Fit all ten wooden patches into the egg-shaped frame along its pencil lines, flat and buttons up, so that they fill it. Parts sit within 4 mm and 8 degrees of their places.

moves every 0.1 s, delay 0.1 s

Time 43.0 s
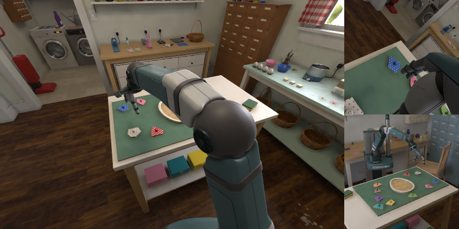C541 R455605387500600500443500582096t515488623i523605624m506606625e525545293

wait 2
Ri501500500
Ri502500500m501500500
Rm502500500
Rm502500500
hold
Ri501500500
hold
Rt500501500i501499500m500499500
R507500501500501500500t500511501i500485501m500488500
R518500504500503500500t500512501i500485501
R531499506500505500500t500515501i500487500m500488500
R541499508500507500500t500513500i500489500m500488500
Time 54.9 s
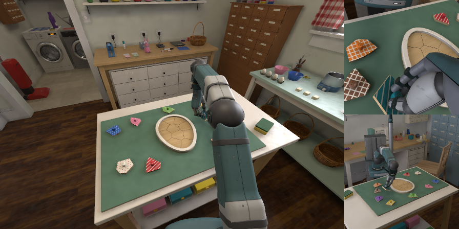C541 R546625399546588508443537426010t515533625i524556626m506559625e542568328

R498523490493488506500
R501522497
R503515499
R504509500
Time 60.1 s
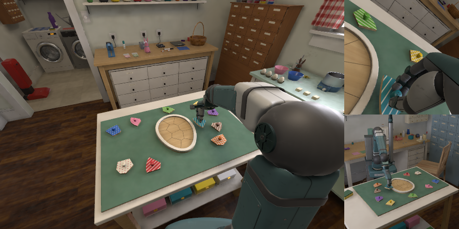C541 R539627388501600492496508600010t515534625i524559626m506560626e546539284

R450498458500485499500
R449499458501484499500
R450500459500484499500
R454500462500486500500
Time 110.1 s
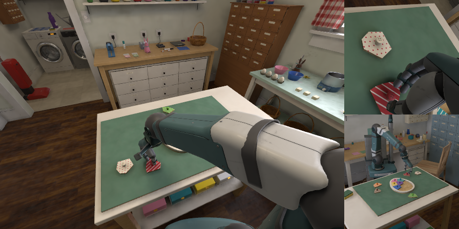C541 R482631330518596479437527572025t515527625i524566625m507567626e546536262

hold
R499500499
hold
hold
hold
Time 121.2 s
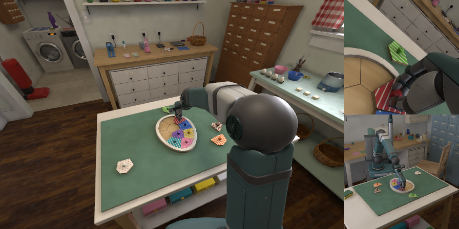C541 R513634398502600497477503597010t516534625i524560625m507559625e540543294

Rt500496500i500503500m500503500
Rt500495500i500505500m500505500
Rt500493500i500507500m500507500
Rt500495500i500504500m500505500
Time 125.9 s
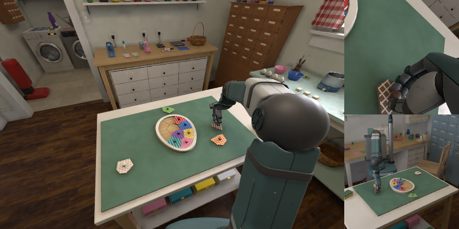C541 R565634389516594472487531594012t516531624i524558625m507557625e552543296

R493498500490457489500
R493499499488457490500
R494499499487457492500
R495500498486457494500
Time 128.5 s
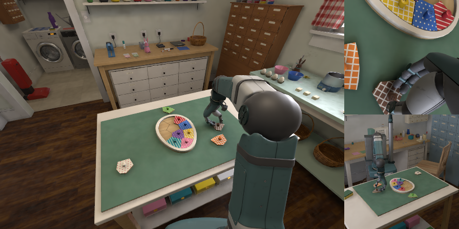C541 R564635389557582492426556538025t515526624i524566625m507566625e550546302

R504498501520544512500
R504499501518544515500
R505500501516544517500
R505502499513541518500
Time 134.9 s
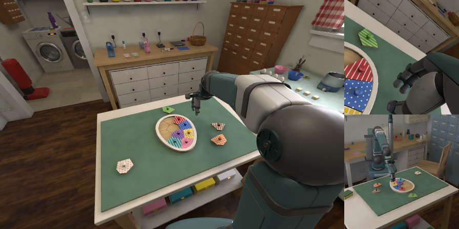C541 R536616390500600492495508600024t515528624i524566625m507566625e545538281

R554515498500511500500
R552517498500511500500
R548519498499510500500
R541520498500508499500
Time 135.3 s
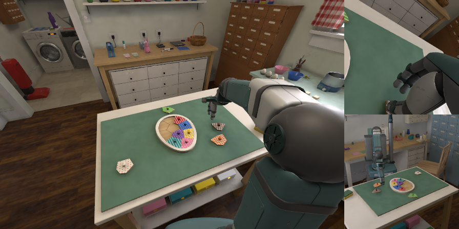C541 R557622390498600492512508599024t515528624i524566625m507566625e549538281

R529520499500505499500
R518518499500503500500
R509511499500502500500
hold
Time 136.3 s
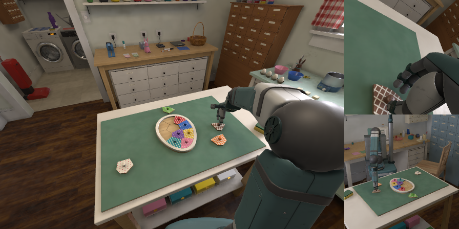C541 R568630389498600492519509598024t515528624i524566625m507566625e551539285

R500514499t500504500i500496500m500495500
R500511500t500504500i500496500m500495500
R500507500i500496500m500495500
Rt500504500i500495500m500495500
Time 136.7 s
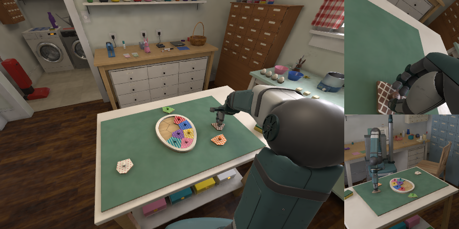C541 R568635389498600492519509598015t515531624i524562625m507561625e552540287

Rt500499500i500495500m499500500
Ri500495500m500501499
Rt500502499i499500500m500498499
Rt500505499i499500499m500497499
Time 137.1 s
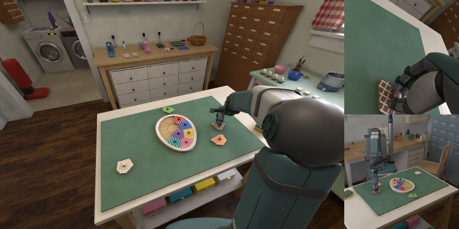C541 R568636389498600492519509598011t515532625i524558626m506558626e552540287

hold
R500499500
R500494500
R499487501500499500500
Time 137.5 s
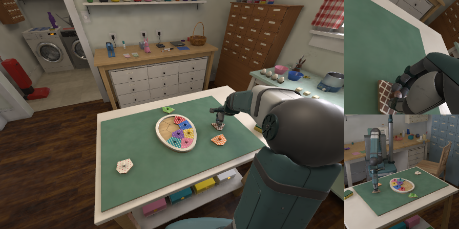C541 R568636389498600492519509598010t515533624i524558625m506558625e552540287

R491480501500498500500
R480478503500496500500
R464482505500493500500
R451490507500490500500
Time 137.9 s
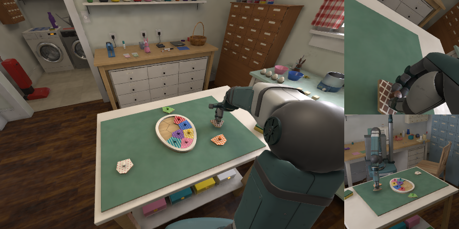C541 R564629390499600492516508598010t515533624i524558625m506558625e551539285

R442495508500489501500
R439498508501488501500
R438500508501488501500
R437501508500489501500
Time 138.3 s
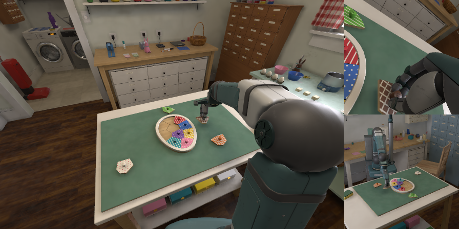C541 R545626392499600492503508600010t515533624i524558625m506558625e547539285

R437501508500489502500
R437501508501490502500
R441500507501490501500
R448500506500491501500
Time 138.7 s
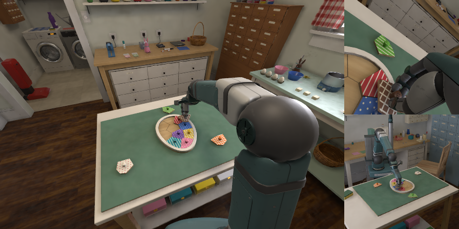C541 R518626396499600492485508599010t515533624i524558625m506558625e541541290

R460500505500494501500
R471500503500496501500
R484500501
hold
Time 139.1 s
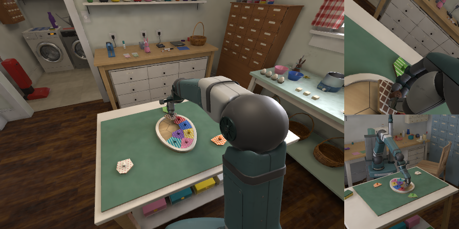C541 R501626398499600492475508596010t515533624i524558625m506558625e537544295

hold
R499500500
hold
hold
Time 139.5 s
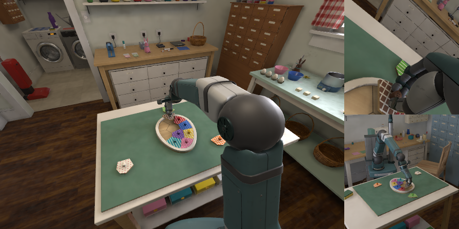C541 R499626398499600492474507596010t515533624i524558625m506558625e536544295

R500507500501499500500
R500514500
R500515500
R501512500
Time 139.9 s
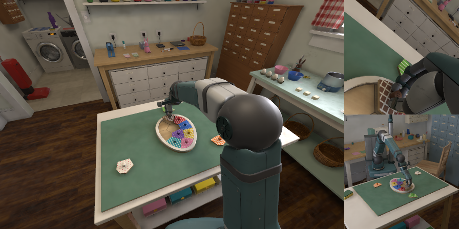C541 R499629398499600493474507596010t515533624i524558625m506558625e536544296

R501508501
R501506503
R501505504
R501504504
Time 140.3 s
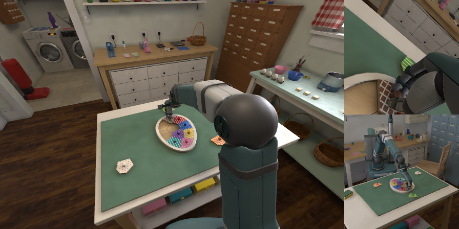C541 R499633399499600493474507596010t515533624i524558625m506558625e535545298

hold
R501501501
hold
R501501501500500500500
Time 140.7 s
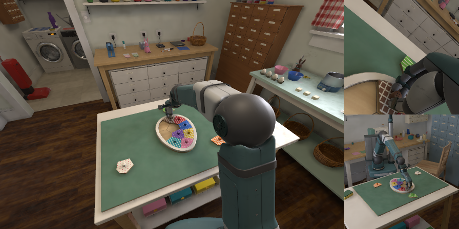C541 R500634400499600493474507596010t515533624i524558625m506557625e535545299

Rt499502499
Rt500501500i500500501m500499500
R500500500t500499500i500501500m500501500
R500500500t500497500i500503500m500504500
Rt500495500i500505500m500506500
Rt500495500i500507500m500509500
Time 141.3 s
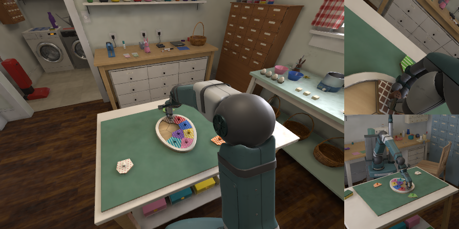C541 R500634400499600493474507596014t515530625i524559625m506559625e535545299

Rt500498500m500506500
hold
R500499500
R500493500i500501500
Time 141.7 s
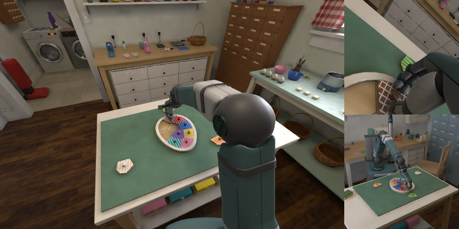C541 R500634400499600493474507596024t515527625i524566625m506566625e535545299

R500487501
R499485506
R498486512498500499500
R497490518497500498500
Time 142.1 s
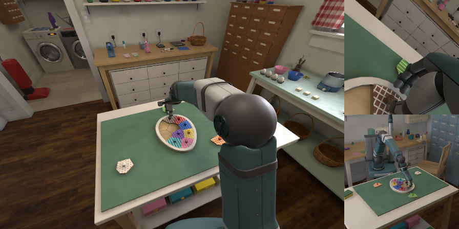C541 R499629402500600493474507596024t515527625i524566625m506566625e535545298

R497494522496499498500
R497497524495499498500
R496499525494500498500
R496500525493500498500
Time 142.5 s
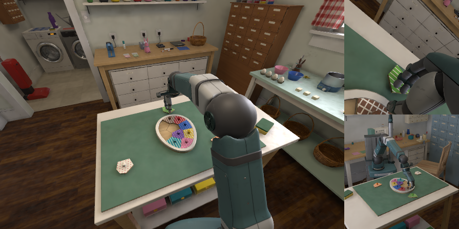C541 R498627410503599486473514595024t515527625i524566625m506566625e533550307

R496501525493499497500
R497503525494499498500
R497506523495499498500
R497509519497500499500
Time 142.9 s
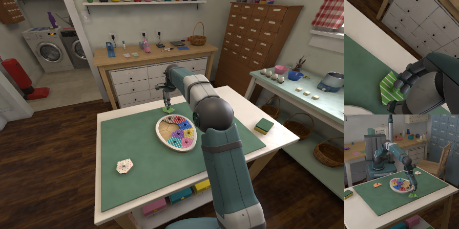C541 R497627420506597476473524593024t515527625i524566625m506566625e530562320

R498512514498500499500
R499508507
hold
hold
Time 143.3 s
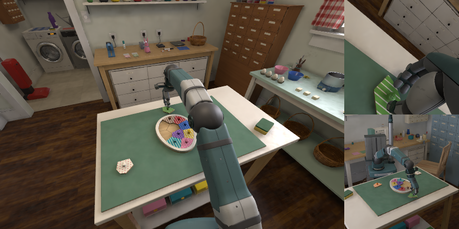C541 R496631425508596473473528592024t515527625i524566625m506566625e528571328

hold
R500506500t500506500i500496500m500495500
R500511499
R500513499i500496500
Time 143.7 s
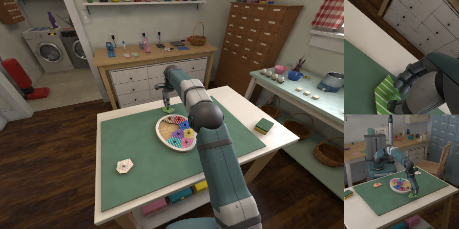C541 R496633425508596474473527592020t515530625i524565625m506564625e528571328

R500511500t500505500i500495500m500495500
R500507500t500505500m500495500
Rt499500500i500495500m500495500
R500501500t500499499i500495500m500501500
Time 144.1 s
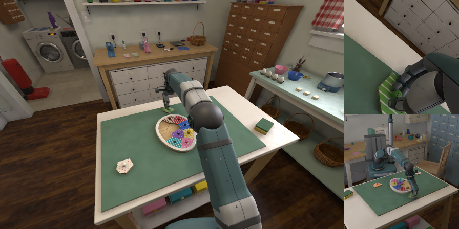C541 R496636425508596474473527592011t515533625i524560625m506559626e528571328

Rt500505499i500499500m500499500
Rt500507498m500499499
Ri500502500m500498499
Rt500506499
R500499500i500500499
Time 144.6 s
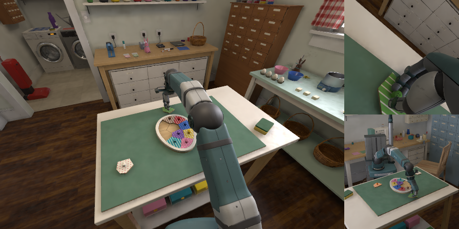C541 R496636425508596474473527592011t515533625i524558626m506559625e528571328

R500491500
R498483499500498499500
R491482493501486496500
R481486485502472491500
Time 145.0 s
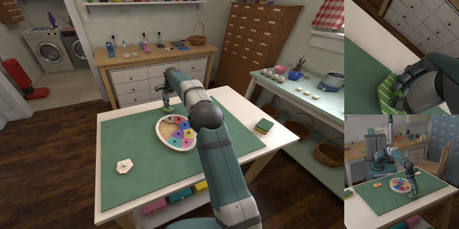C541 R496633425508596474472527592010t515534625i524560625m506560626e528571328

R475491480502462488500
R473493477501458487500
R472495477499457486500
R472496476497456486500
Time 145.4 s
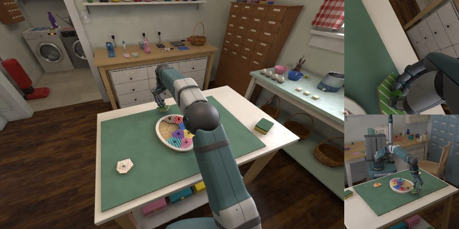C541 R489629419529594484441531575010t515534625i524560625m506560626e523568324

R473497476495456486500
R474498476494456487500
R475500476492456488500
R477502477491458489500
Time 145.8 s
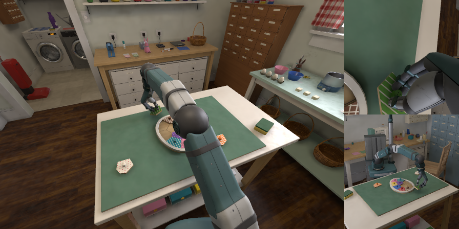C541 R477627409552585510415550518010t515534625i524560625m506560626e516571323

R482508482492465491500
R488514487494474494500
R495517493496486497500
R500516498
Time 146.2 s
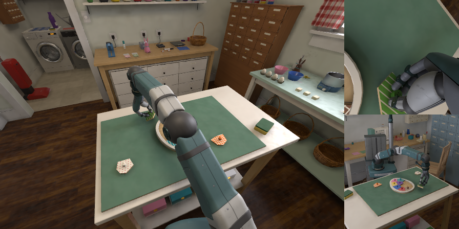C541 R470630402553580529425559470010t515534625i524560625m506560626e509576323

R502512501
R504508502
R504506502
R504507502
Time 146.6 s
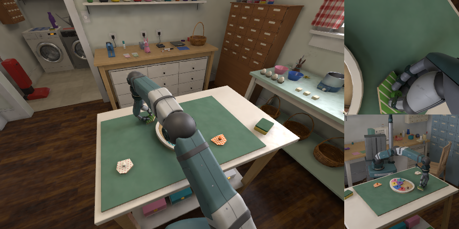C541 R470635402552580530427560466011t515533625i524559625m506559625e509577323

hold
hold
R501502501
hold
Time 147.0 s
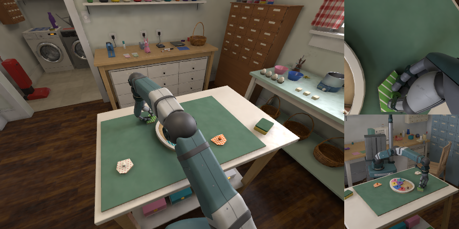C541 R471636402552580530427560467012t515532626i524558624m506558625e509577324

Rt501505499
R501501501t500502500m500499500
R500500501500502500500t500499500i500501500m500502500
R499498501503508502500t500496500i500503500m500504500
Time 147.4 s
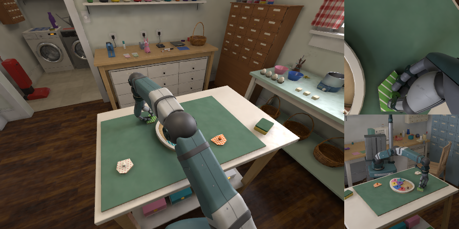C541 R471636402552580530427560466012t515532626i524558624m506558625e509577324

R499495501507515506500t500494500i500505500m500506500
R499495501511525510500t500493499i500510501m500508501
R500497502512534514500t500496499i500506501
R501498504512540518500t500499499
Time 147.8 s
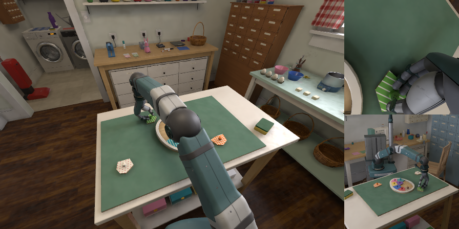C541 R470635402552581527420557482020t515527626i524562624m506562625e512570320

R502498504510543521500
R503499503508544523500t500501500i500502501
R504499503504544524500t500501500i500501500
R504500503501542523500
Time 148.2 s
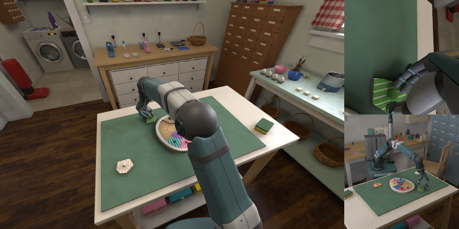C541 R470635403541590512415533540027t515525625i524567625m506567626e519559312

R504502502498537521500
R504503502497530517500
R504503501497521512500
R502502500498511506500
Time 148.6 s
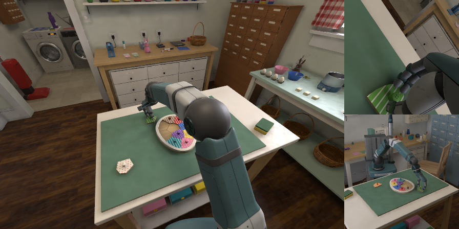C541 R471636404510599495447510584027t515526625i524567625m506567626e523554309

hold
R500500500
R500500500500500500500
hold
Rt500506500i500495500m500494500
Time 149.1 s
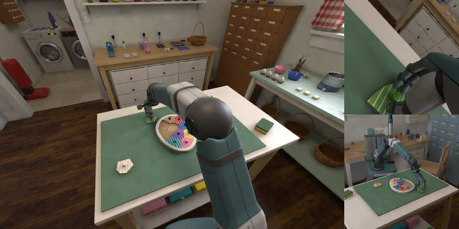C541 R472636404504600493455508589027t515526625i524567625m506567626e523554308

hold
R500500499t500506500i500495500m500494500
Rt500506500i500495500m500494500
R500499499t500506500i500495500m500494500
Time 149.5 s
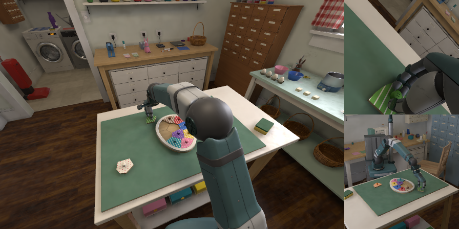C541 R471636404504600493455508589016t515531625i524563625m506561626e523554308

Rt500506500i500495500m500494500
Rt500500499i500494500m500499499
Rt500505498i499498499m500497498
hold
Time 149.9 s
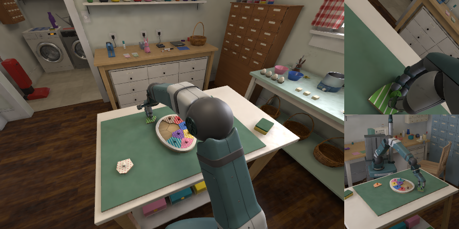C541 R471636403504600493455508589010t515533626i524558626m507558627e523554308

Ri499501499
hold
Ri500499500
R501499500
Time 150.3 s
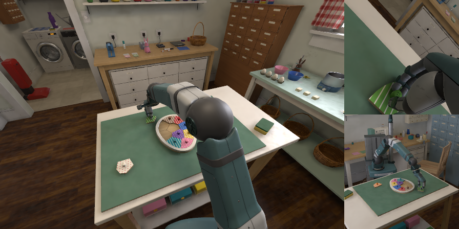C541 R471636403504600493455508589010t515534625i524559625m507558626e523554308

R501492500
R503485498
R511478491500502501500
R523476482500505501500
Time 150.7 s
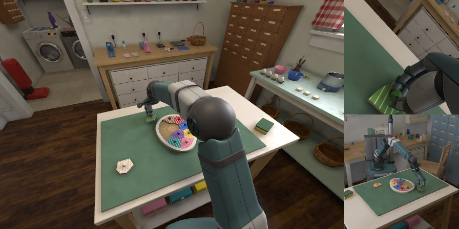C541 R472632403504600493456508589010t515534625i524559626m507558626e524553307

R535482473500507502500
R541492468500508502500
R535498472499507501500
R526500480499504500500
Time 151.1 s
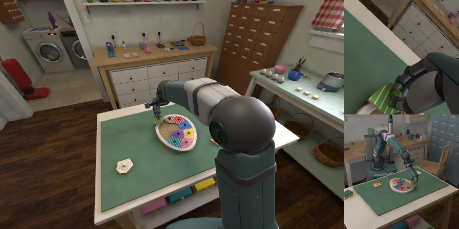C541 R484626393500600493463507593010t515534625i524559626m507558626e532544295

R514501491500502500500
R506500497
hold
hold
